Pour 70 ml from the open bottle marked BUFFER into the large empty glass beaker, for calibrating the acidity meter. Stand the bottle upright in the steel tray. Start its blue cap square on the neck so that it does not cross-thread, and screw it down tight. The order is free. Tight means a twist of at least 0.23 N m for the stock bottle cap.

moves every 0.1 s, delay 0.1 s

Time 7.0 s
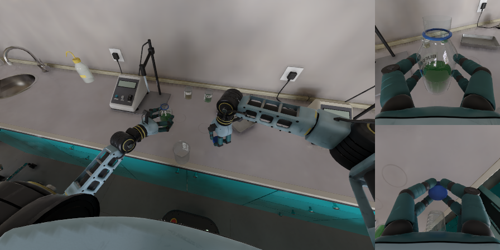C552 R539624328500600500550500413005t520492629i519512630m481516630r481485630e597559279 L477617352560524577577510437059t519536631i519461631m481462631r481538631e406609243

R541465511500443500500 L509495489514518513500
R545470512500443500500 L509497489515518513500
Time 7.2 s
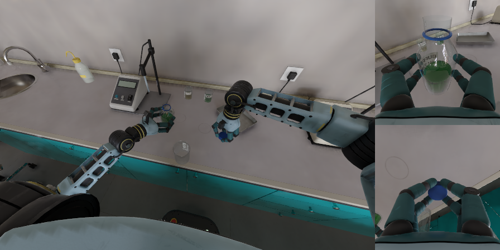C552 R545618329500600500574500432005t520492629i519512630m481516630r481485630e601557277 L479616350565522572570520431059t519536631i519461631m481462631r481538631e399603248

R547473512500443500500 L509499488515517513500
R549475512500442500500 L509500488516517512500
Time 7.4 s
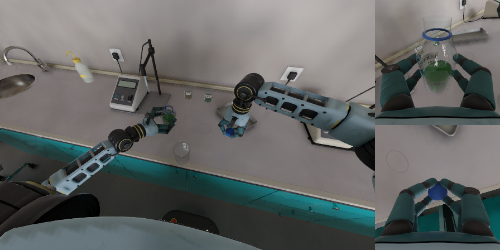C552 R552614332500600500591500458005t520492629i519512630m481515630r481485630e604555275 L481616349570522568561530427059t519536631i519461631m481462631r481538631e393596253

R549476512500442500500 L509501489516517511500
R549477513500442499500 L507501489517517511500
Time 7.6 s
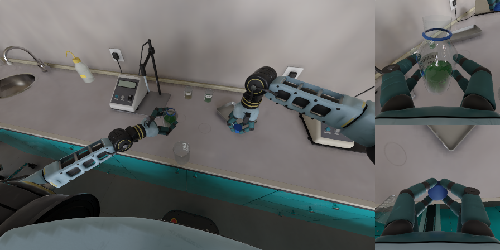C552 R559611334500600500599500488005t520492629i519512630m481515630r481485630e607553273 L483616347575520563552540425059t519536631i519461631m481462631r481538631e388588260

R549477513500443499500 L504502490517516511500
R549477513500443499500 L503502489518516510500
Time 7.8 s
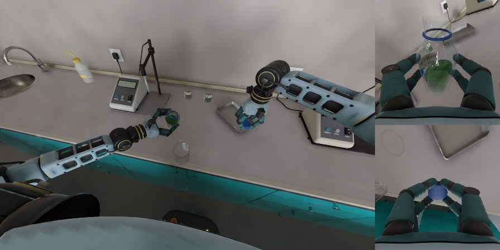C552 R567607336500600500598500518005t520492629i519512630m481515630r481485630e608552271 L484616345579519558543550425059t519536631i519461631m481462631r481538631e386580266

R548477512500445500500 L505502488518516510500
R544478511500448500500 L507501487519517509500
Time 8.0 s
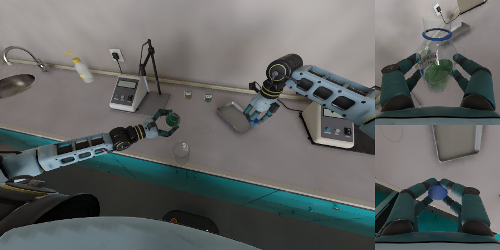C552 R574603338500600500588500547005t520492629i519512630m481515630r481485630e610551270 L485617344583518553534559427059t519536631i519461631m481462631r481538631e385575270

R535483508500459500500 L508501487519516508500
R522489505500474500500 L509501487520515508500
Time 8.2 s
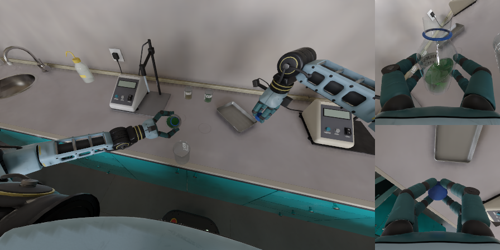C552 R581600340500600500574500568005t520492629i519512630m481515630r481485630e610550269 L486617342587517547525568431059t519536631i519462631m481462631r481538631e386574272

R511495501 L508501487521512507500
L509501486523508507500e503505502
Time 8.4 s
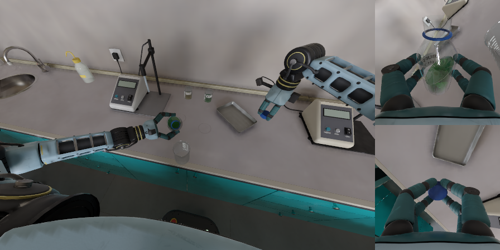C552 R583599340500600500567501575005t520492629i519512630m481515630r481485630e610549269 L487617340589515543517576437059t519536631i519462631m481462631r481538631e386574273

L508500485524504506500
L508499484525501506500
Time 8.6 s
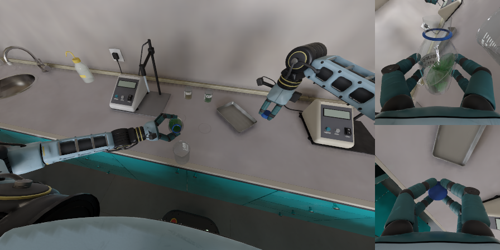C552 R583599340500600500566501575005t520492629i519512630m481515630r481485630e611549269 L488618339590514541513582444059t519536631i519462631m481462631r481538631e386574273

L506498486521500505500
L504498490514500503500
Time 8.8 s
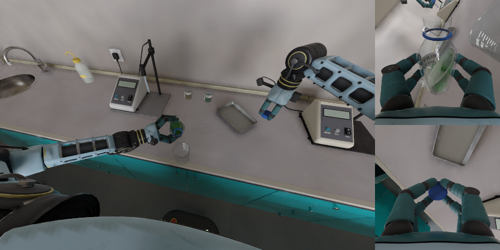C552 R583599340500600500566500575005t520492629i519512630m481515630r481485630e611549269 L490618336590510543510590458059t519537631i519462631m481462631r481538631e386577271

L502499494507500502500
L501499497
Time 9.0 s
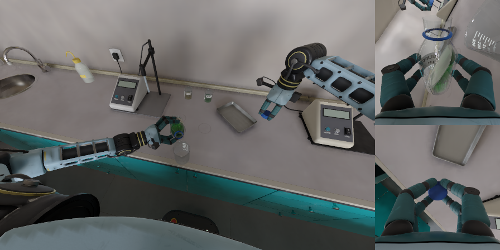C552 R583599341500600500566500575005t520492629i519512630m481515630r481485630e610549269 L490618335590509543509592463059t519537631i519462631m481462631r481538631e386577270

hold
hold
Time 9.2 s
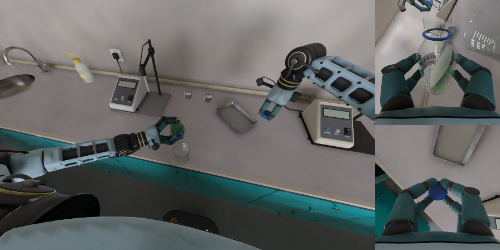C552 R583600341500600500566500575005t520492629i519512630m481515630r481485630e610549269 L490618335590509543508593463059t519537631i519462631m481462631r481538631e386577270

hold
hold
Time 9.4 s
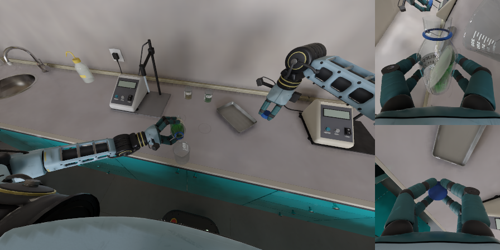C552 R583600341500600500566500575005t520492629i519512630m481515630r481485630e610549269 L490618335590509543508593463059t519537631i519462631m481462631r481538631e386577270

hold
hold
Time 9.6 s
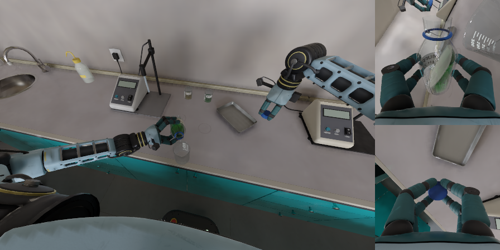C552 R583600341500600500566500575005t520492629i519512630m481515630r481485630e610549269 L490618335590509543508593463059t519537631i519462631m481462631r481538631e386577270

R500499498
hold
hold
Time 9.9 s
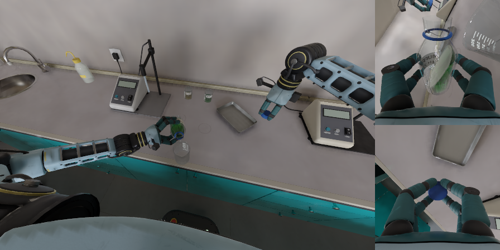C552 R583599340500600500566500575005t520492629i519512630m481515630r481485630e611549269 L490618335590509543508593463059t519537631i519462631m481462631r481538631e386577270

hold
L500496496506498502500
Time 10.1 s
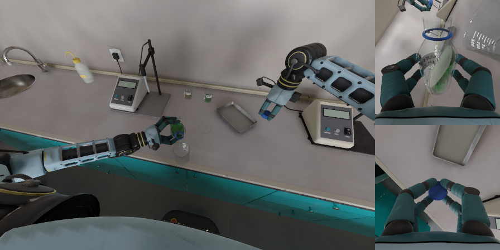C552 R583599340500600500566500575005t520492629i519512630m481515630r481485630e611549269 L490618335590509543508593463059t519537631i519462631m481462631r481538631e386577270

L501494494512497503500
L501492493517497504500
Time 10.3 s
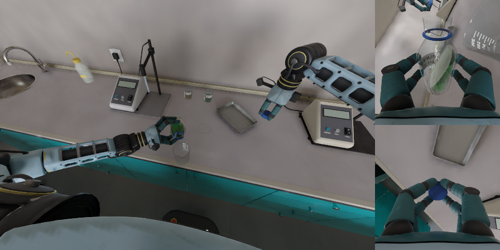C552 R583599340500600500566500575005t520492629i519512630m481515630r481485630e611549269 L490617335589509544508594466059t519537631i519462631m481462631r481538631e386577270

L501492495519498505500
L500492497519499505500t500474494i500540488m500539488r500461488
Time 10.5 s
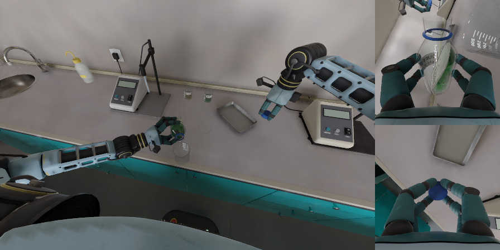C552 R583599340500600500566500575005t520492629i519512630m481515630r481485630e611549269 L490616334588506547505597477059t519537631i519462631m481463631r481538631e386579267

L500493498519499504500
L500494498517500503500
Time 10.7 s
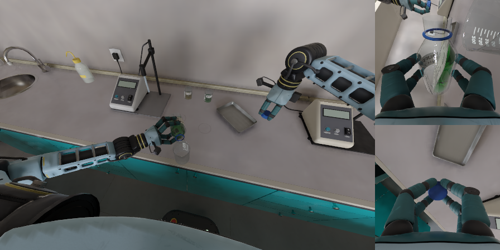C552 R583599340500600500566500575005t520492629i519512630m481515630r481485630e611549269 L490615334588504548503599487059t519536631i519462631m481463631r481538631e386580266

L501494498513500503500
L501495498509500502500
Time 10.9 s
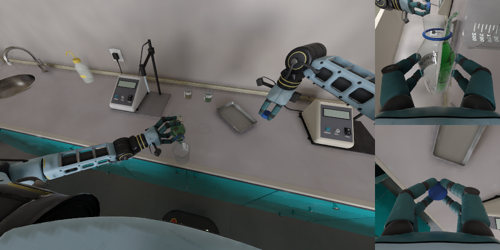C552 R583599340500600500566500575005t520492629i519512630m481515630r481485630e611549269 L490614334588501548501600495059t519536631i519462631m481463631r481538631e386581265

hold
L500497497503500500500
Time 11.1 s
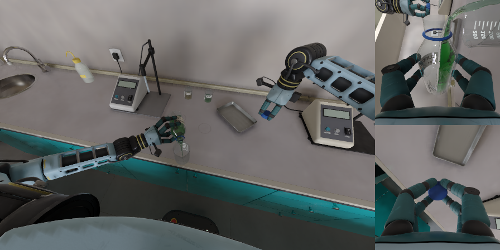C552 R583599340500600500566500575005t520492629i519512630m481515630r481485630e611549269 L491614334588500548500600499059t519536631i519462631m481463631r481538631e386582265

L500498498502500500500
L500498498
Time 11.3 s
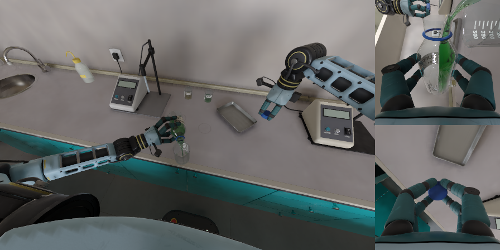C552 R583599340500600500566500575005t520492629i519512630m481515630r481485630e611549269 L490613333588500548500600500059t519536631i519462631m481463631r481538631e386582265

L500498499502500501500
hold
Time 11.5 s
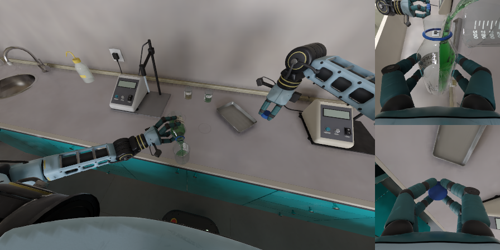C552 R583599340500600500566500575005t520492629i519512630m481515630r481485630e611549269 L490613333588500548500600500059t519536631i519462631m481463631r481538631e386582265

L500497498
L501497498501500500500
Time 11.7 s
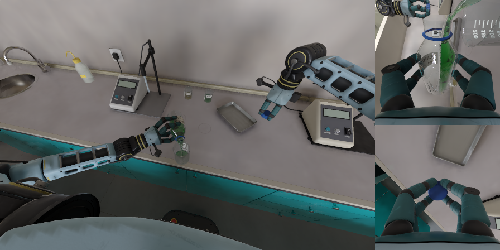C552 R583599340500600500566500575005t520492629i519512630m481515630r481485630e611549269 L490613333588500548500600501059t519536631i519462631m481463631r481538631e386582265

L501497498501500500500
L500498499502500500500
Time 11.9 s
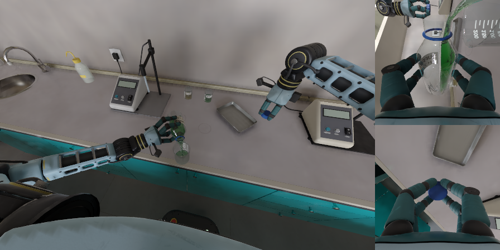C552 R583599340500600500566500575005t520492629i519512630m481515630r481485630e611549269 L491613333588500548500600502059t519536631i519462631m481463631r481538631e386582265

L500498499
hold
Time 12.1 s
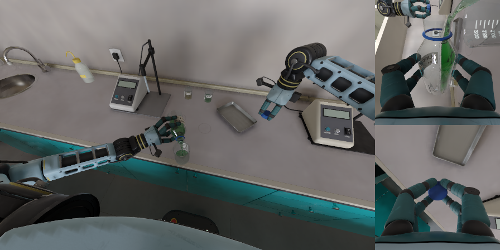C552 R583599340500600500566500575005t520492629i519512630m481515630r481485630e611549269 L491613333588499548500600503059t519536631i519462631m481463631r481538631e386582265

L500498498502500500500
hold
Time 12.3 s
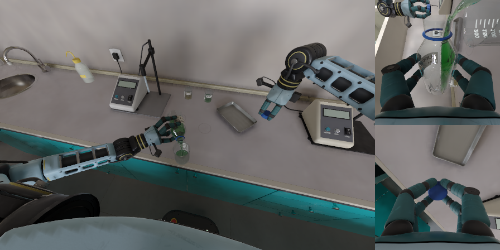C552 R583599340500600500566500575005t520492629i519512630m481515630r481485630e611549269 L491613333588499548500600503059t519536631i519462631m481462631r481538631e386582265

L500498498502500501500
L501498498
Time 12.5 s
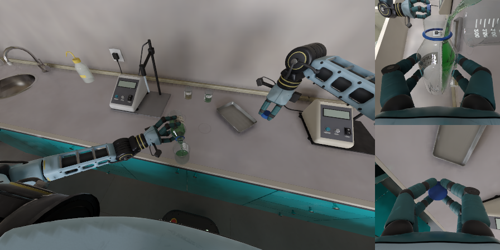C552 R583599340500600500566500575005t520492629i519512630m481515630r481485630e611549269 L490613333588498548499600504059t519536631i519462631m481462631r481538631e386582265

hold
L501498498501500500500
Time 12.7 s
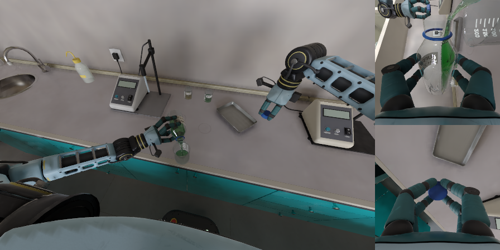C552 R583599340500600500566500575005t520492629i519512630m481515630r481485630e611549269 L491612333588499548499600505059t519536631i519462631m481462631r481538631e386582265

hold
L500498499502500500500
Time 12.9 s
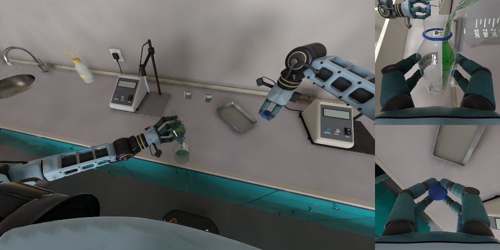C552 R583599340500600500566500575005t520492629i519512630m481515630r481485630e611549269 L491612333588498548499600505059t519536631i519462631m481462631r481538631e386582265

L500498499501500500500
L500502500495500499500
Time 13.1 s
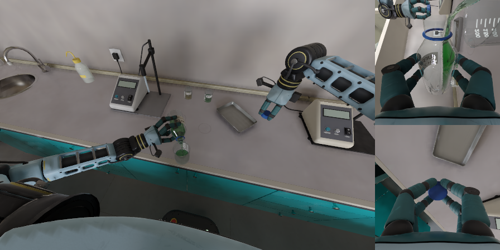C552 R583599340500600500566500575005t520492629i519512630m481515630r481485630e611549269 L491612333588498548499600506059t519536631i519462631m481462631r481538631e386582264

L500506500487500497500
L499508500481500496500
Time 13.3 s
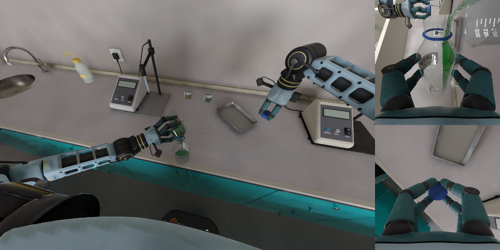C552 R583599340500600500566500575005t520492629i519512630m481515630r481485630e611549269 L491613333588500548500600501059t519536631i519462631m481462631r481538631e386582265

L499507500479500495500
L499507500478500495500
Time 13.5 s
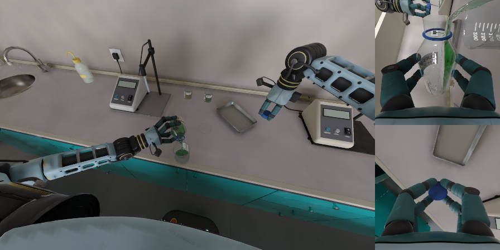C552 R583599340500600500566500575005t520492629i519512630m481515630r481485630e611549269 L491615334588503548502599490059t519536631i519462631m481462631r481538631e386581266

L500507501478500495500
L499507502478500495500
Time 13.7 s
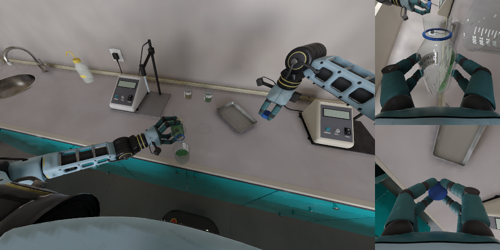C552 R583599340500600500566500575005t520492629i519512630m481515630r481485630e611549269 L490616334588506547505597478059t519536631i519462631m481462631r481538631e386580267

L499507504478500495500
L498505506478500496500
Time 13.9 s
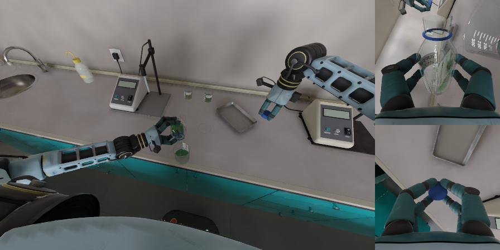C552 R583599340500600500566500575005t520492629i519512630m481515630r481485630e611549269 L490617335588509546508594466059t519536631i519462631m481462631r481538631e386579268

L498503507479500496500
L498500506485500497500
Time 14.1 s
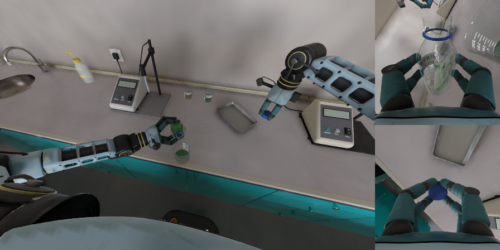C552 R583599340500600500566500575005t520492629i519512630m481515630r481485630e611549269 L490618336588512545510589455059t519536631i519462631m481462631r481538631e386577270

hold
hold
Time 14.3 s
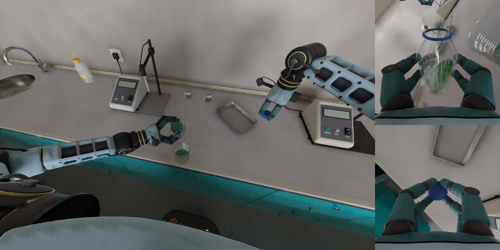C552 R583599340500600500566500575005t520492629i519512630m481515630r481485630e611549269 L490618337589514544511586450059t519536631i519462631m481462631r481538631e386576271

L500499499499500500500
hold
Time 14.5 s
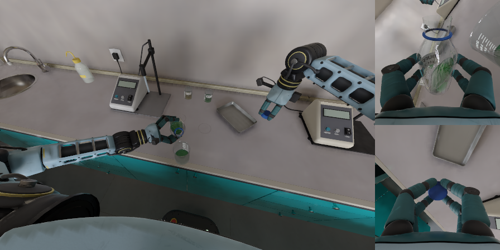C552 R583599340500600500566500575005t520492629i519512630m481515630r481485630e611549269 L490618337589514544512585449059t519536631i519462631m481462631r481538631e386576271

hold
hold
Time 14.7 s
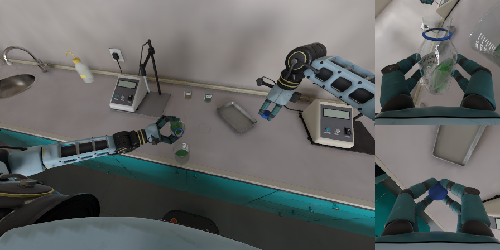C552 R583599340500600500566500575005t520492629i519512630m481515630r481485630e611549269 L490618337589515544511585449059t519536631i519462631m481462631r481538631e386576272

L504492511495500498500
L510487523490500497500
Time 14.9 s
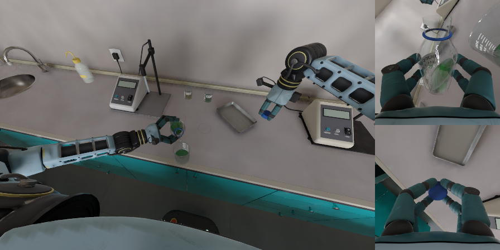C552 R583599340500600500566500575005t520492629i519512630m481515630r481485630e611549269 L490618337589515544512584448059t519536631i519462631m481462631r481538631e386576272

L529485529484500495500e519502535
Re499497501 L548489528480499494500e529507544
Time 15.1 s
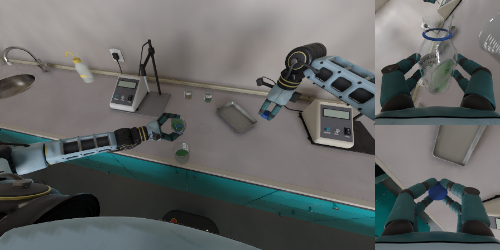C552 R583599340500600500566500575005t520492629i519512630m481515630r481485630e611549269 L493616342589516542514580442059t519536631i519462631m481462631r481538631e388575276

L564493523478499493500e539513549
L572496518477499493500
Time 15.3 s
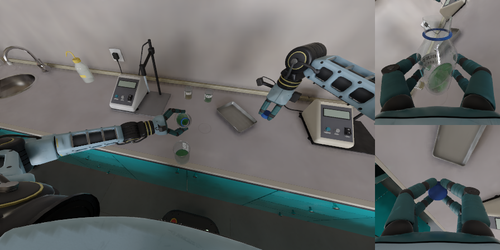C552 R583599340500600500566500575005t520492629i519512630m481515630r481485630e611549269 L502615347590517541517572433059t519536631i519462631m481462631r481538631e394577283

L576498514476500494500
L577499512476500494500
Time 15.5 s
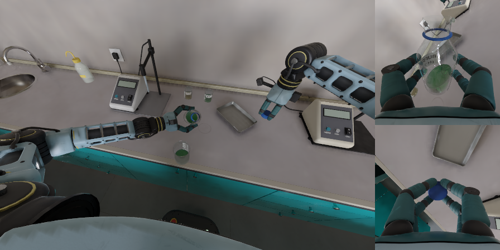C552 R583599340500600500566500575005t520492629i519512630m481515630r481485630e610548269 L510615349590518540519565426059t519536631i519462631m481462631r481538631e397578287

L577499512476499494500
L577499512475498494500
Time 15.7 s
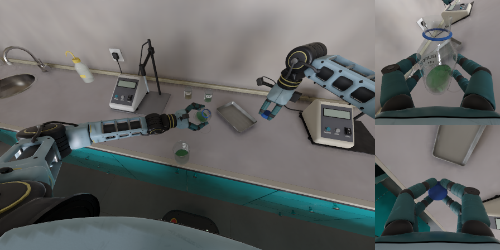C552 R583599340500600500566500575005t520492629i519512630m481515630r481485630e610548269 L522615351591520537521554418059t519536631i519462631m481462631r481538631e405581294

L577498512475498494500
L577499512475498495500
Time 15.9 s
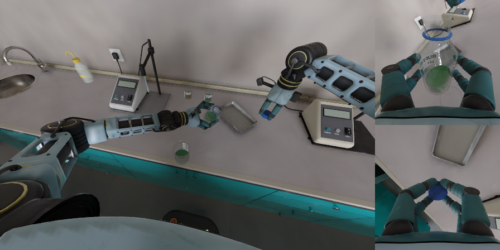C552 R583599340500600500566500575005t520492629i519512630m481515630r481485630e610548268 L537615354591522534524539411059t519536631i519462631m481462631r481538631e420583302

L577499512475498495500
L576500512476497495500
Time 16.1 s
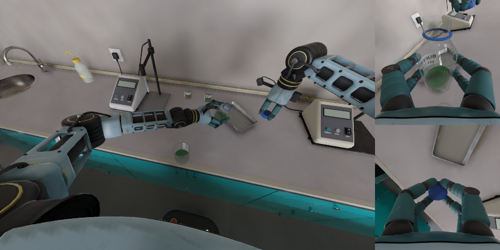C552 R583599340500600500566500575005t520492629i519512630m481515630r481485630e610548268 L549615356592524531525525407059t519536631i519462631m481462631r481538631e431580307

L570504511477497496500
R498499500500499500500 L561508511480497497500e588466508
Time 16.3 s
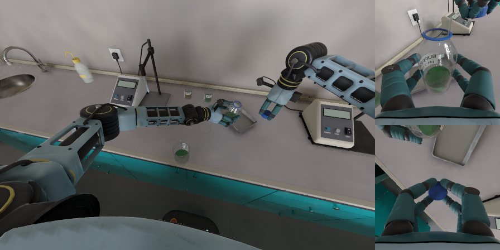C552 R583599340500600500566500575005t520492629i519512630m481515630r481485630e610548268 L558616357592525530527515405059t519536631i519462631m481462631r481538631e438578310

R494499508500496500500 L543515509
R489499519500491500500 L526520506
